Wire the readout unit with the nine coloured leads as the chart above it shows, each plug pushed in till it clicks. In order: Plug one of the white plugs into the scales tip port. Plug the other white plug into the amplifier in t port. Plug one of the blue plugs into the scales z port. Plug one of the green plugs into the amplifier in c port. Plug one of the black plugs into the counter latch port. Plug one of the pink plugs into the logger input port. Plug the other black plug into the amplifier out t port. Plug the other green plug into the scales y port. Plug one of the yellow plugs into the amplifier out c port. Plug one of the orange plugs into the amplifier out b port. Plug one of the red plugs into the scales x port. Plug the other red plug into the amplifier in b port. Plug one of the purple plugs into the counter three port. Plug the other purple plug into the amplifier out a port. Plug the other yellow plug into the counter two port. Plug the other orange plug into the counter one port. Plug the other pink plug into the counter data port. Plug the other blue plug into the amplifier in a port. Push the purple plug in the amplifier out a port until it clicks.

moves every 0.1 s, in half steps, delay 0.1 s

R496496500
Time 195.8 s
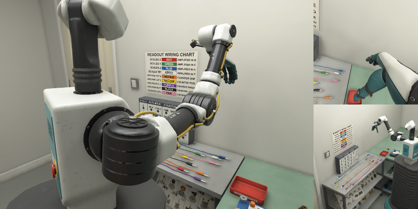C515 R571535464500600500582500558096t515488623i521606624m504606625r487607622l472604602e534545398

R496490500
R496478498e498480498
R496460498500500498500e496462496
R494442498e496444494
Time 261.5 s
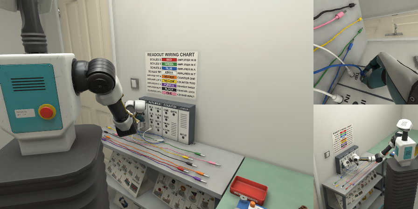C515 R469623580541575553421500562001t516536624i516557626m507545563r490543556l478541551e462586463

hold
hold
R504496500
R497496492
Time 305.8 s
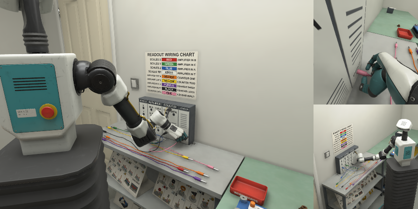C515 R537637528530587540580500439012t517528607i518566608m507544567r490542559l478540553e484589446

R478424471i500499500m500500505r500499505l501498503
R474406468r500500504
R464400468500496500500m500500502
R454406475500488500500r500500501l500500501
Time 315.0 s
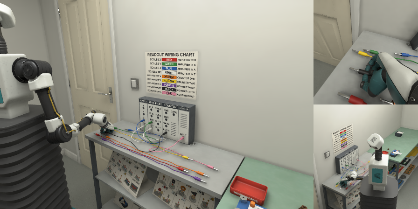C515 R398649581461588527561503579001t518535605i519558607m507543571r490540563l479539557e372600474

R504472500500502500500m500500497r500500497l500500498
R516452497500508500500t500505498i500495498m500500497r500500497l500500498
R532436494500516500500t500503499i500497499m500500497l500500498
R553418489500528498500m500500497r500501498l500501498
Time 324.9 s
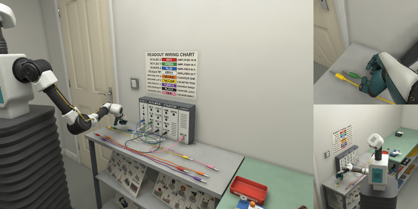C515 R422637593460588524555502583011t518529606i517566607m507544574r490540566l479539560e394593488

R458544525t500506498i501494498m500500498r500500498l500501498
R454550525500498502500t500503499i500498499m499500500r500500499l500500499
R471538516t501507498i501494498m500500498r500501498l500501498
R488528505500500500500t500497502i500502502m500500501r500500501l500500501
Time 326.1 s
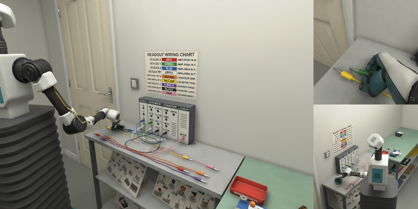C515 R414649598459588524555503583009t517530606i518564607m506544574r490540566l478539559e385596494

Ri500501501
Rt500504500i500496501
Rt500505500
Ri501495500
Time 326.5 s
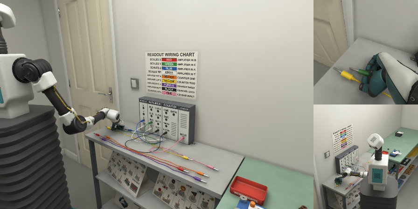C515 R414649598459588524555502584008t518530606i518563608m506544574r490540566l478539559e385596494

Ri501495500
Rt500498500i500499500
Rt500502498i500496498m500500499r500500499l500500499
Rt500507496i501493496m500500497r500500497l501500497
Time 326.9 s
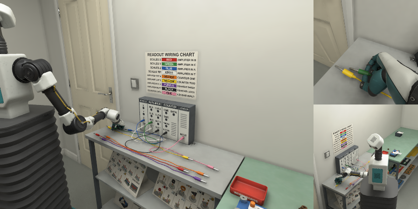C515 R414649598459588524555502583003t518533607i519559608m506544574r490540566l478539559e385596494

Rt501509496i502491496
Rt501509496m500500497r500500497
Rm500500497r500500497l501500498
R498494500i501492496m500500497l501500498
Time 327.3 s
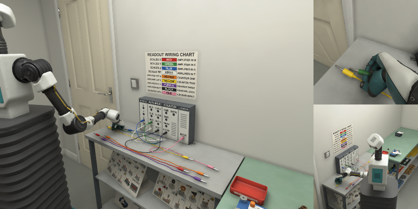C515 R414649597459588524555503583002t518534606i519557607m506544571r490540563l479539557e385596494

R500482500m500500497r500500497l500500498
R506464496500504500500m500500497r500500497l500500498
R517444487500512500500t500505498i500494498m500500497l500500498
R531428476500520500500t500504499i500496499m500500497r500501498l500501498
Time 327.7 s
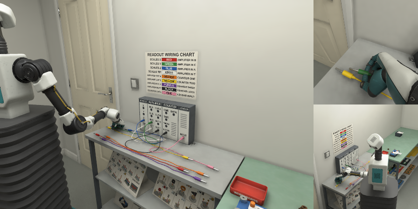C515 R415646597459588524556503583001t518534606i519558607m506544567r490540560l479539554e385596493

R546410465500528498500t500504498i500495498m500500497
R555396458500534498500t500505497i501494497m500501498r500501499
R561390454500540500500t500505498i501495498r500501499l500501499
R561400456500542500500t500506497i501494497m500501499
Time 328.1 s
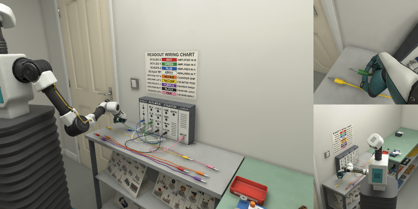C515 R424630591465589531570502571002t518534606i518558608m507544564r490541558l479540552e393593483

R559418456500548500500r499501499l500501499
R553442458500552500500t501508496i501493496r499501499
R548466463500556500500i502492496
R544480465500558498500t502509495i502491495r500502499
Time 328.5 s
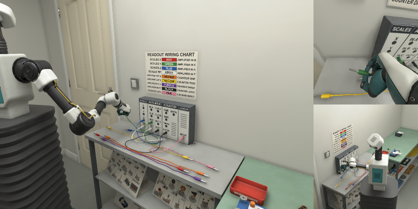C515 R437613582477588541589502545002t517534606i518558608m506545563r490542557l478542551e404586474

R542490465500562498500
R542492465500562498500
R542492467500562498500t501509496
R544492469498562498500
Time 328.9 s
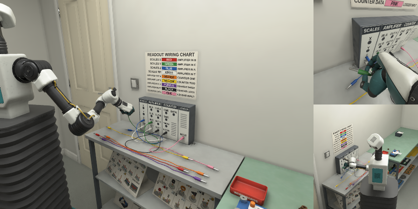C515 R446610575496588547600501505002t518534606i519557608m506545563r490543556l478542551e402588475

R542496471498562500500
R543500477498560500500
R542512491500556500500
R536522506500548498500
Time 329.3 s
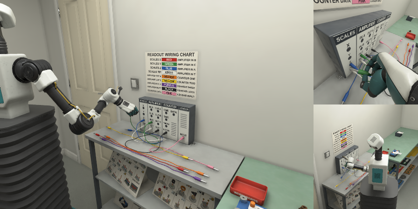C515 R456609569516588544593501464002t518534606i519557608m506545563r490543556l478542551e399590484

R529526520498536498500
R520520525498522500500
R509510517500510500500t501508496i501492496
R500502504i501493496
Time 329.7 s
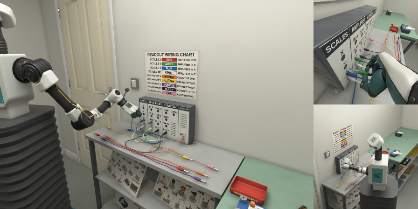C515 R464614572528588538580500441002t518534606i519557608m506545563r490543556l478542551e394590499

Rt500505498i500496498
Rt500504498
hold
R502498504498504500500t501504498
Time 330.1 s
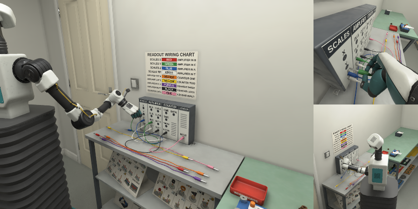C515 R464615573528588538580501440002t518534606i518558608m506545563r490543556l478542551e394590500

R507500508496510502500
R507500512498510502500
R507498512498506500500
R505498510
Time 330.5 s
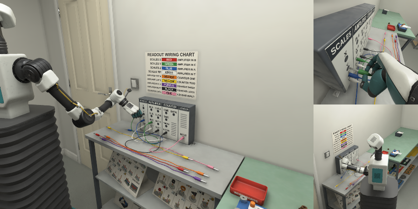C515 R465615574529589535577500436003t518534606i518558608m506545563r490543556l478542551e394589504

R505496510
R502496506
hold
hold
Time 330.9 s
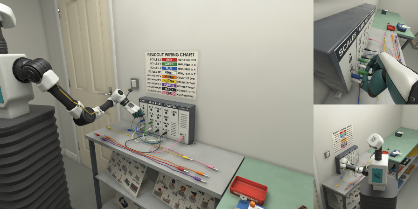C515 R467615576529589534576500435003t518534606i518558608m506545563r490543556l478542551e394588507

R500494500
R502494502t500507497i501493497m500500501r500499501l500500501
R504494506500498500500t501510495i502491495
R505496510
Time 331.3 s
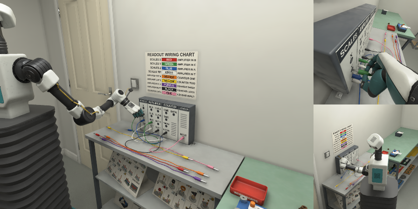C515 R467615576529589535576500435002t517534606i518557608m506545563r490543556l478542551e394588507

R505496512t502512494i502489494r500501499l501500500
R507496514t502514493i502487493m500500499
R507496514t503516492i503485492
R505496516t503518490i503483490
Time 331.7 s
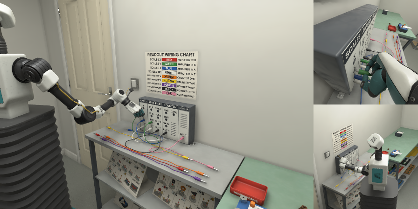C515 R469615578529589534577500436002t517535606i520557608m506545563r490543556l478542551e394587509

R505492518t504520488i502481487
R507494520t505521487i504480486
R512494523
R516494527
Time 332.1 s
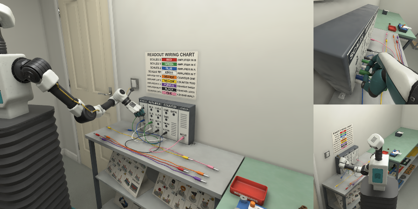C515 R469615579529589534577500436001t516535605i518558608m507545563r490543556l478542551e394586512

R512494523l500500499
hold
hold
R500494502
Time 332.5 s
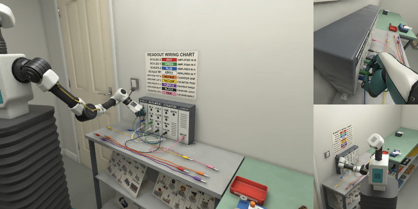C515 R471615581529589534576500436001t516535605i518558608m507545563r490543556l478542551e394585514

R496496494
R496496494
hold
Rt503518490i504483489
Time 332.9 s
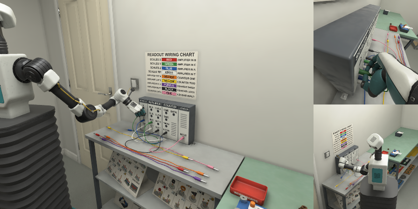C515 R470616581529589535577500436001t517535606i518557608m507545563r490543556l478542550e394586512

Rt502514492i503486491
Rt501510495i502490494m500501499r499500499
Rm500500499
hold
R498496496
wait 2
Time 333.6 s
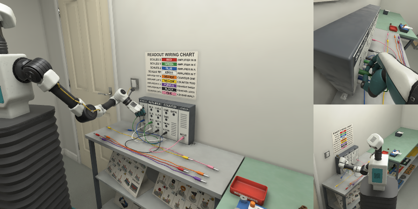C515 R470615581529589535577500436002t517535606i518557608m507545562r489543555l478542550e394586512

R496496494t501505497i501495497
Rt500501500i500499500
R496494494t500498500i500502500
R496492494t500496501i500504500
R491484491t500493501i499508499m500499503r500499502l500499501
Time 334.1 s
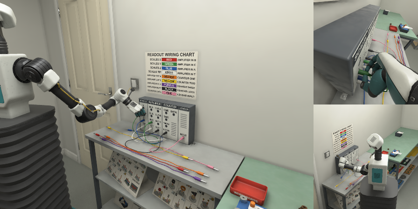C515 R470615580529589535577500436004t517533607i518558609m507545562r489543555l478542550e394586512

R487472487t500493501m500499506r500498506l500499503
R480454477t500498499m500500507r500499504l501498506
R472442468i500501500m500500506r501497504l501499504
R460434463500492500500m500500506r500499505
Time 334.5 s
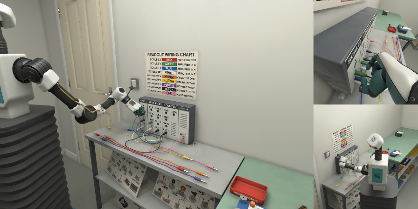C515 R468611578529589535577500436014t517526608i517566608m507544567r490541560l478540553e395587509

R450434465500484502500m500499505r500499505l500500502
R441452484500470502500
R438474504500456500500r500500502
R435494518500446500500l501500502
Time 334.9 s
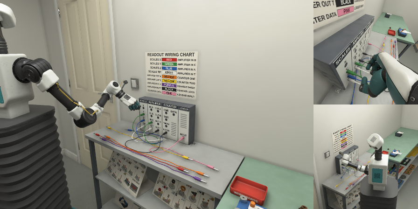C515 R459599572525589538583500444012t517528606i518566608m507543574r490540565l478540557e397589500

R436500526500440502500
R434504530500438502500
R434504530502438502500l500500501
R434506530502440502500
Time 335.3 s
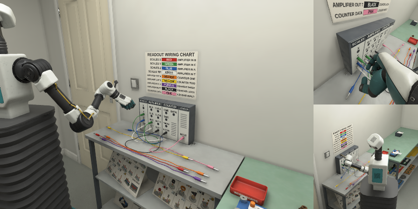C515 R446599577508589544598501481012t517528606i518566608m507543574r490540566l479540559e395591491

R436504532502440502500
R436504532500438502500
R436504532500438500500
R438508532502440500500
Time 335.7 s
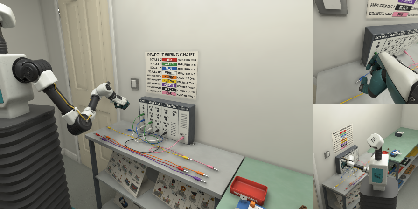C515 R432601583488589544597502523012t517528606i518566608m507543574r490540566l478539559e395592485

R438514532502444502500
R448530527500452502500
R456548525500460502500
R467568518500470502500
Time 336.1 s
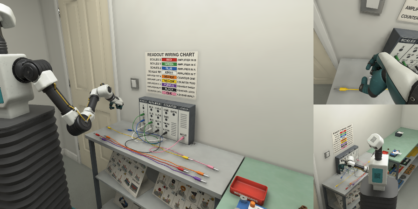C515 R420604588472589536581502558012t517528606i518566608m507543574r490540566l478539559e395592484

R475580514502476502500
R479590509502480500500
R479592509500482500500
R479590509500482500500
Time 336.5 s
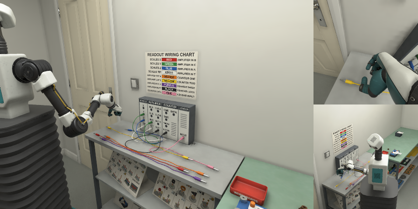C515 R414620591465588531569502573012t517528606i518566608m507543574r490540566l478539559e389595484

R479582511500482500500
R486552507
R492520503
R498498500502500500500
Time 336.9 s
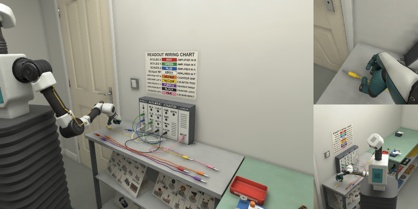C515 R410636593461588526560503580012t517528606i518566608m507543574r490540566l478539559e384597486

R498496498
hold
hold
hold
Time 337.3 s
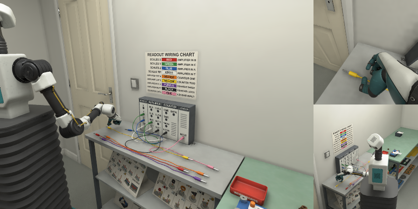C515 R410637593461588527560502580012t517528606i518566608m507543574r490540566l478539559e384597486

hold
R498498502
hold
R498498502
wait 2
R477522516500504500500t500502499i500498499
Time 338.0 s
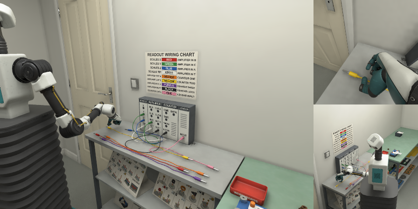C515 R410637593461588527560502580012t517528606i518566608m507543574r490540566l478539559e383597486

R458546531498506500500t501507498i501494498m500500498r500501498l501500499
R456552531498506500500t500503499i500497499m500501500r500501500l501500500
R471540520t501507498i501494498m500500498r500501498l500500498
R487530509t500497501i500502501m500500502r500500501l500499501
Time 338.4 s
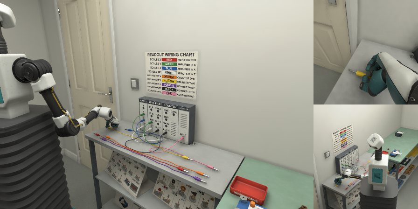C515 R404645598462588527563503578006t517532605i518562606m507544573r490541565l479540559e375599492

R496522502
R500512498i499504502
hold
hold
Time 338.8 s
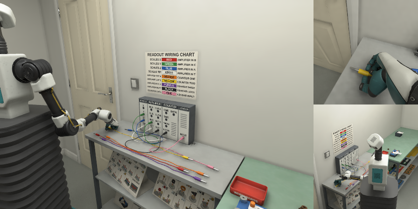C515 R403649599462588528563503578008t518530606i518563607m507543574r490540566l479539560e373600493

hold
hold
Ri499502502
Rt500502501i500500502
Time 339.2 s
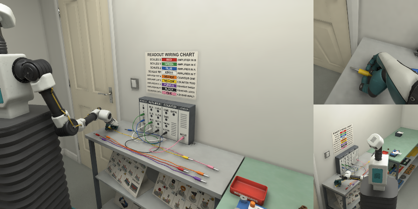C515 R403649599462588528563502578009t518530606i518563607m507543575r490540566l479539560e373600493

Rt500504500i500496501
Rt500505500
Ri501495500
Rt500503500i501495500
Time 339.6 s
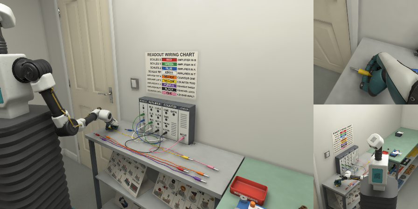C515 R403649599462588528563502578004t518533606i518560608m507543575r490540566l479539560e373600493

Rt500500499i500498499m500500499
Rt501504497i501494497m500500497r500500498l500501498
Rt501508495i501492495r500500497l501500497
Rt501509496i502491496m500500497l501501497
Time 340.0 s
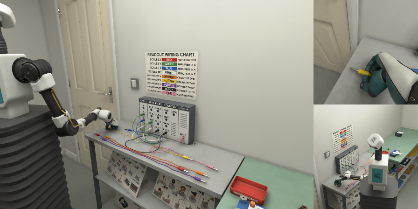C515 R403649599462588528563503578002t518533606i519558607m507543573r490540565l478539559e373600493

Rm500500497r500500497l501501497
Rm500500497r500500497
R498490498m500500497l500500498
R498476498500502500500m500500497r500500497l500500498
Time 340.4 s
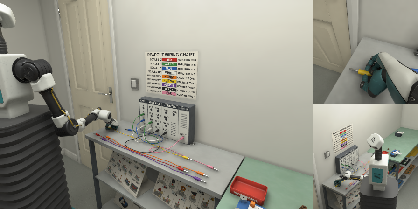C515 R403649599462588527563503578001t518534606i520557607m507543569r490540561l479540555e373600493

R506454494502508498500t501507497i500494497m500500497l500500498
R513434483502518498500t500504498i499496498m500500497r500501497l500501498
R524412470502528498500t500503499m500500497l500501498
R531392460504538498500m500501498
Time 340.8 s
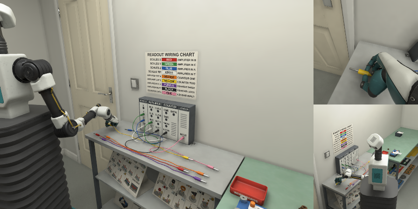C515 R405640597465588531569502572002t518534606i518558607m507543565r490541558l479541553e373600490

R539380453504546496500t500504498i501495498r500501499l500501499
R539376451504550496500t500506497i501494497m500501499
R543378451502550496500i501493497
R547388451502550498500t501508496i502492496r499501499
